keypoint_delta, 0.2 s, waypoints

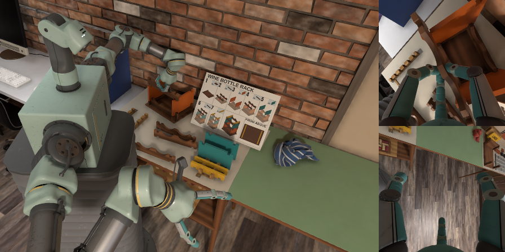R 69 623 407, 60 75 29, 60 -18 -78, 142, tips 0 -82 147, 71 41 147, -71 41 147. L -96 841 1322, -32 89 33, 68 -3 74, 6, tips 0 15 145, 5 -7 142, -5 -7 142. Base. Camera 1020, 4 64 76, 100 -6 0

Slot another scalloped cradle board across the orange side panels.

R500500500499500500499500500 L499507499507501507495501494t500476486i478516481m522516481 B500500500
